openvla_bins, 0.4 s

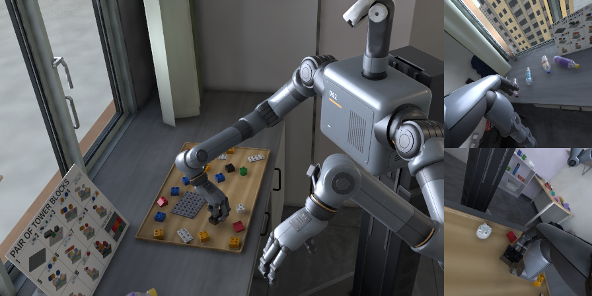R -13 231 1741, 6 82 56, 75 34 -57, 25, tips 17 25 123, 25 67 124, 6 67 125, -13 41 60. L 145 238 1065, 7 81 58, 91 -29 30, 96, tips 17 13 122, 29 -106 123, 6 -107 125, -18 -107 121. Base. Camera 1240, -7 -82 -58

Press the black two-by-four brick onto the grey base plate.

121 120 135 132 177 162 27 128 128 128 128 128 128 128 128 128 128 129 127 128 128 128 128 128 128 255 128 128 128 128 128 128 128 128 128 128 128 128 128 128 128
